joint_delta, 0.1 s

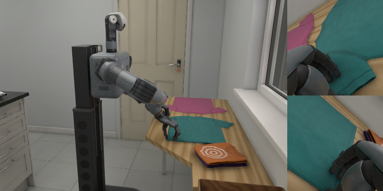R joints 64 55 -90 125 -154 74 -81, 412 -74 17, 2 0 -100, 100 0 2, 27, tips 17 25 123, 25 68 125, 6 69 125, -15 70 121. L joints -21 48 -44 139 -20 -85 87, 338 217 17, 0 -1 -100, -86 -51 1, 32, tips 17 -22 123, 26 -71 124, 6 -71 124, -15 -71 121. Torso joints 667. Base. Camera 477 -1389 614, -16 95 -26, 99 17 0

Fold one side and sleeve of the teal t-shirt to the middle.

R500498499493505495496489t501511498i499492498m500496499r501492500 L503499502494507502498482t502481495i499510498m500505498r500505500 B500500500
